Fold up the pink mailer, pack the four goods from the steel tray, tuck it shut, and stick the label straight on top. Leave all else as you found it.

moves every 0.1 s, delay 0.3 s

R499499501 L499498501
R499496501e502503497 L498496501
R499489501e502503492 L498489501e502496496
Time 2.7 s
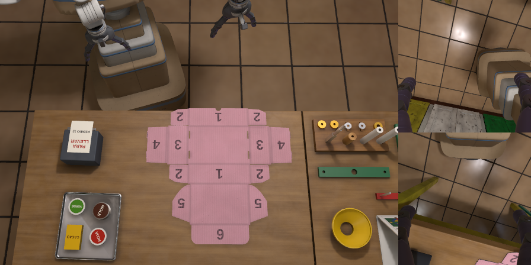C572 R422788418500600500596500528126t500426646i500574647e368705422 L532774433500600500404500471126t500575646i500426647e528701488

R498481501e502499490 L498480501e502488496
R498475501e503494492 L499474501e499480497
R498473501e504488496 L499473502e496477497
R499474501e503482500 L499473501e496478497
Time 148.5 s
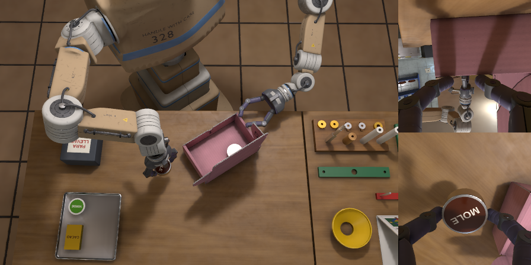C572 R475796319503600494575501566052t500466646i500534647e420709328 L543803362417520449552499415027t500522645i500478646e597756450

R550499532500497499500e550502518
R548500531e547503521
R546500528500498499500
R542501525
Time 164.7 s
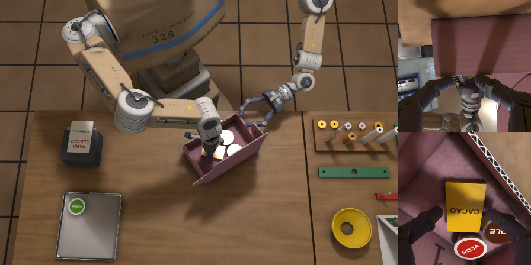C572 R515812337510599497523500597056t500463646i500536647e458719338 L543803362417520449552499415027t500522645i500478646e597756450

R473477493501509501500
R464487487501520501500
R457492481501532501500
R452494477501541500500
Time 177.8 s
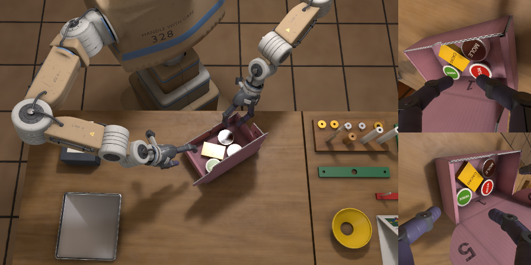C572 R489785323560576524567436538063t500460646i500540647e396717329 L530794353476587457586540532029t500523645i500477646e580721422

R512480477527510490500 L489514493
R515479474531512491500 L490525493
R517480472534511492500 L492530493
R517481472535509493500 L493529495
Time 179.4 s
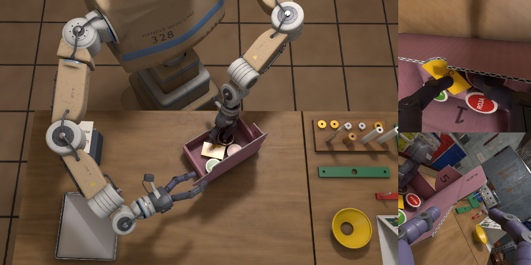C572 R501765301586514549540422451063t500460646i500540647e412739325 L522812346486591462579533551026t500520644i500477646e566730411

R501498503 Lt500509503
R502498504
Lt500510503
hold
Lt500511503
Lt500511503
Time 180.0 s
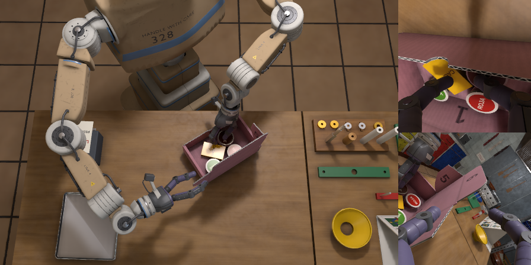C572 R501765301586514549540422451063t500460646i500540647e412739325 L522812346486591462579533551026t500520645i500477646e566730411

Lt500512503
hold
L500503502t500513503
Lt500513504
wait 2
Lt500513503
R502498503t500505500i500490500
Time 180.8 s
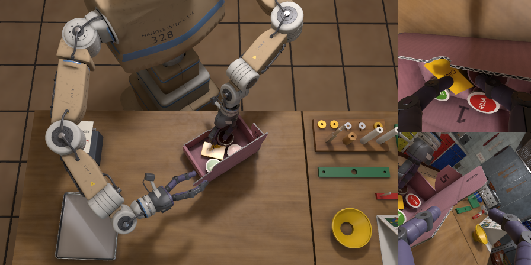C572 R501765301586514549540422451063t500460646i500540647e412739325 L521812346486591462579534551029t500522646i500477646e566730411

R507498506499500500500
R512499509t500505500i500495500 L501503503
R515499511498500499500t500505500i500496500
R517499513497500498500t500505500 Lt500513502
R519499515496500498500t500503499i500494499
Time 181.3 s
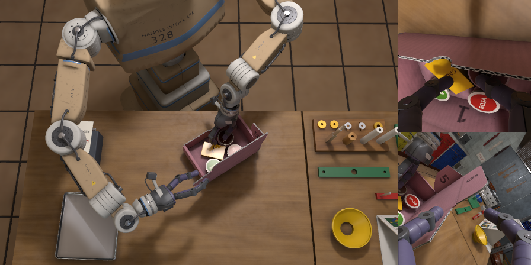C572 R504765303586514549540422452050t500465646i500532647e413739325 L521812346486591462579534551029t500523646i500477646e566730411

R517499514493499496500t500502500i500499500
R512499511488499493500
R504500510480500489500
R496501512470502485500
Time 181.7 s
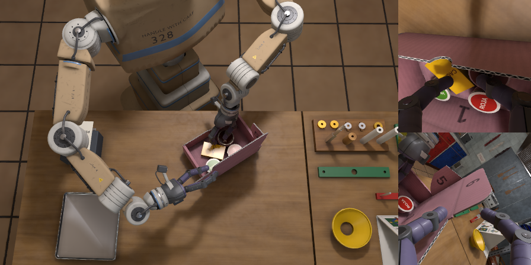C572 R511765308586514549537417458042t500469646i500528646e414741325 L521812346486591461579534551030t500523646i500477646e566730411

R492501513464504483500e467500506
R491501515464505484500e468496506 Lt500512502
R492502516465507486500 Lt500511502
R494504517465508488500
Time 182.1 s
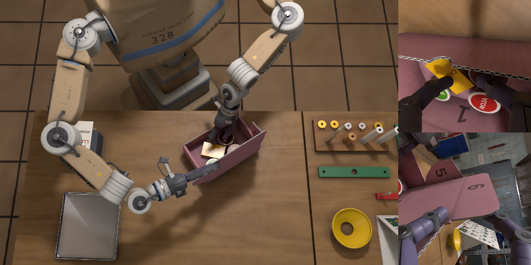C572 R511766312590514541518402495043t500470646i500530647e404742327 L521812346486591461579534551030t500524646i500477646e566730411

R495506517464509490500 Lt500510503
R497507517463508492500 Lt500509502
R499510515463507494500 Lt500508502
R501513513462506496500t500498500i500498499
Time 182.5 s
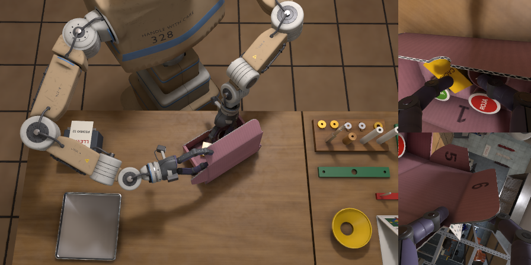C572 R508768319596513523502410544043t500471646i500530647e391741330 L521812346486591462579534551031t500525646i500477646e566730411

R502518511467504497500 Lt500507502
R504522506480502499500t500496501
R504522501t500496501
R504519497503501501500t500496501i500499501 Lt500506503
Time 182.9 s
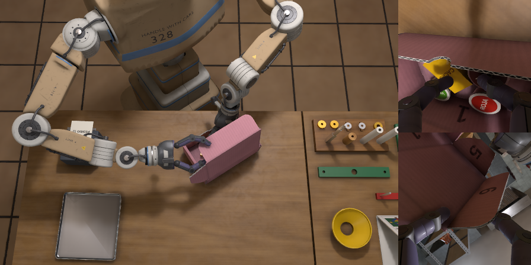C572 R507773323599513507502445583041t500472645i500530646e387743333 L521812346486591462579534551031t500525646i500477646e566730411

R503513496508502501500i500498501
R502507498
R501503500i500496500 Lt500506502
Rt500497500
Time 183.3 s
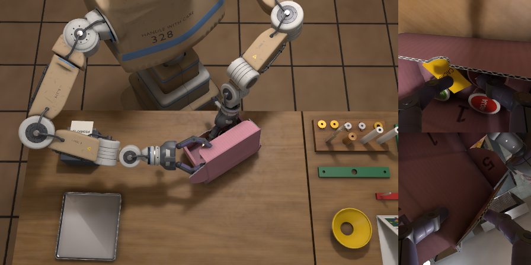C572 R509780323599513504504445583045t500470646i500532647e389747332 L522812346486591462579533551029t500523646i500477646e566730411

Ri500495499
Ri500494499
Rt500502500
Rt500506499i500490498
Rt500507499i500489498
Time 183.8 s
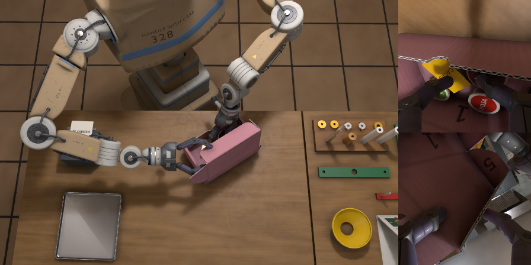C572 R509781322599513504504444583046t500469646i500532647e389747332 L522812346486591462579533551029t500523646i500477646e566730411

Rt500499500i500498500 Lt500506501
Rt500496501
hold
hold
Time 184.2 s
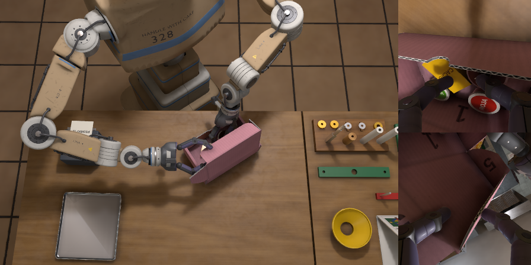C572 R509781322599513504504444583038t500474645i500529647e389747332 L522812346486591462579533551029t500523646i500477646e566730411

R500498501500500500500
Ri500496499
R501500501
hold
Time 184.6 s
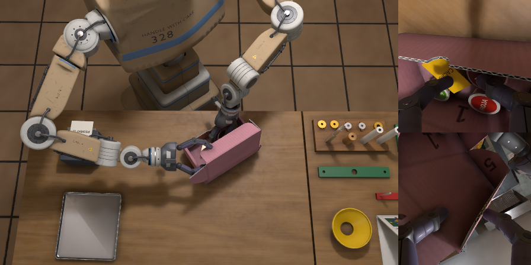C572 R509781322599513504504444583045t500470646i500532647e389747332 L522812346486591462579533551029t500523646i500477646e566730411

Ri500495499 Lt500505502
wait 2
R501503500501499502500i500494499
R502503499
hold
Ri500493499
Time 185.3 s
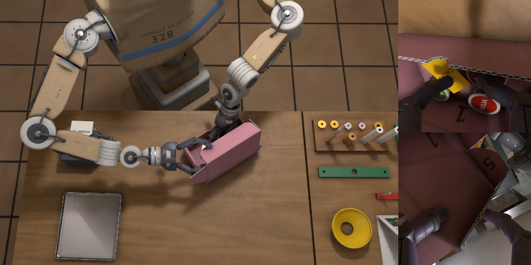C572 R509781322599513504504444583045t500470646i500531647e389747332 L522812346486591462579533551029t500523646i500477646e566730411

hold
hold
Rt500499500i500493499
Rt500503500i500496499
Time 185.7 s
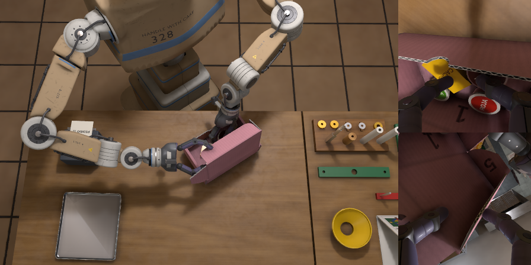C572 R509781322599514504504444583044t500470646i500531647e390747332 L522812346486591462579533551029t500523646i500477646e566730411

R498496499504497501500t500505500i500499500
R495490497509494501500t500505500i500499500
R491484494514492502500t500503499i500494499
R488481491518491503500t500513496i500475493
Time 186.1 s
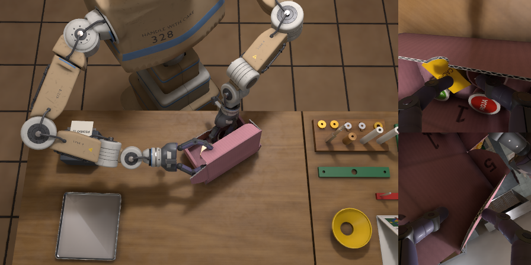C572 R509781322599514504504444583043t500471646i500530647e390747332 L522812346486591462579533551029t500523646i500477646e566730411

R480479485527493505500t500523490i500461483
R471478478536495508500t500522490i500463482
R465487473536495512500t500489504i500511505
R467499472529494514500t500484507
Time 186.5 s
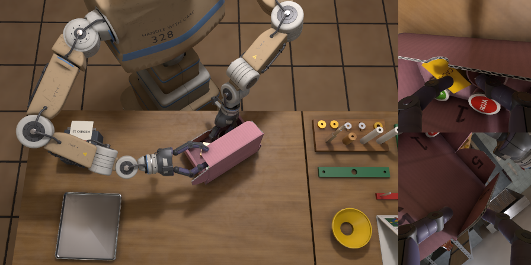C572 R505775319597514520498425567020t500483643i500520644e388743332 L522812346486591462579533551029t500523646i500477646e566730411

R472519471519493520500i500518508
R479538471510491527500 Lt500506502
R495543470502494526500
R513538471496498520500
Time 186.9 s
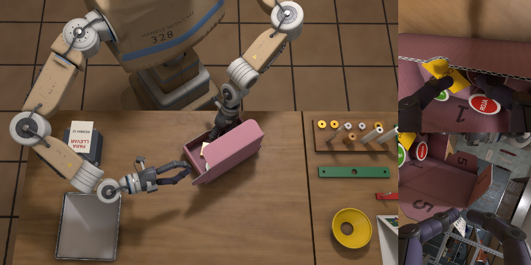C572 R490772307592520534511404526023t500479645i500519646e391739330 L522812346486591462579533551029t500523646i500477646e566730411

R526526484495498512500
R532513498496498507500
R522504512499497504500
R507500521502494503500
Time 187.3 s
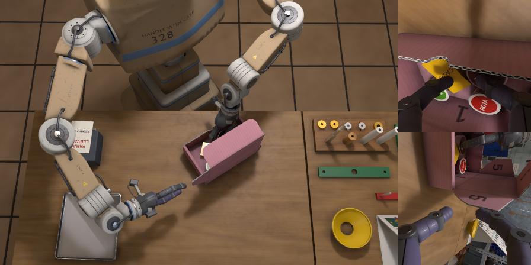C572 R490791295579546541539411525029t500476646i500522647e417737325 L522812346486591462579533551029t500523646i500477646e566730411

R496500525501497501500
R491501527499502499500
R492502530497506498500e451498503
R498502531495509498500
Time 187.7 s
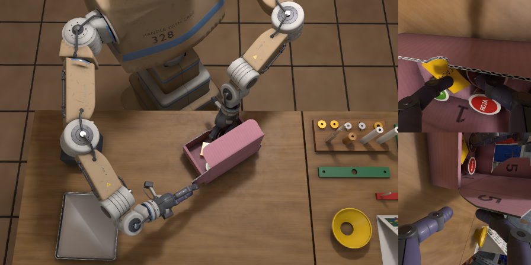C572 R497793300573550546542414527029t500476646i500523647e419735325 L522812346486591462579533551029t500523646i500477646e566730411

R507500531494511496500
R514499528493513495500i500503501
R520498524493514495500i500504501
R524496518494514496500
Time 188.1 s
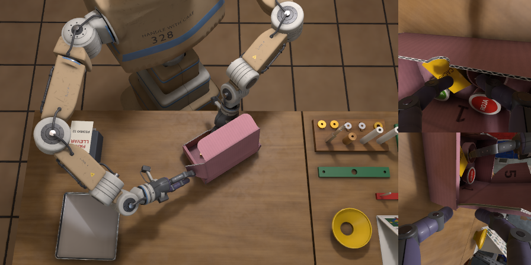C572 R495794311579550535543414527027t500476646i500521646e398736327 L521812346486591462579533551029t500523646i500477646e566730411

R527495512498516496500i500505501
R528495507503518496500
R527497500506517496500
R526498494506514497500i500505502
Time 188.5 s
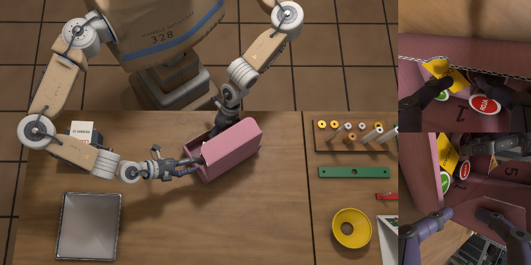C572 R503794319587547513543414526028t500476646i500521646e393740329 L521812346486591462579533551029t500523646i500477646e566730411

R521499491504510498500i500505502
R516500490503507498500
R510500493
hold
